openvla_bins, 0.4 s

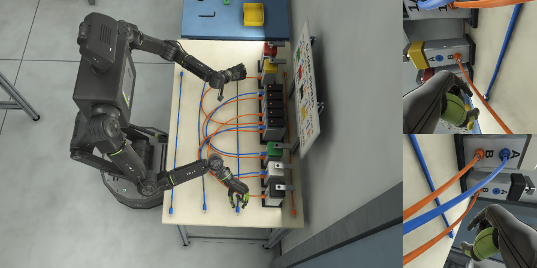R 160 307 1568, -1 97 23, 100 3 -7, 14, tips 15 26 124, 15 67 125, 6 44 74, -10 41 66, -22 39 59. L 187 -325 1868, 6 -47 88, -100 -2 6, 14, tips 15 -26 124, 15 -67 126, 7 -44 74, -10 -41 65, -21 -39 59. Base. Camera 1607, -1 -42 -91

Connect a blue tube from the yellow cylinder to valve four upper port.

129 123 136 128 128 128 21 128 132 128 128 125 128 128 128 128 128 128 128 128 128 128 128 136 127 127 128 125 20 128 123 128 128 134 127 128 128 128 128 128 128 128 128 128 128 128 128
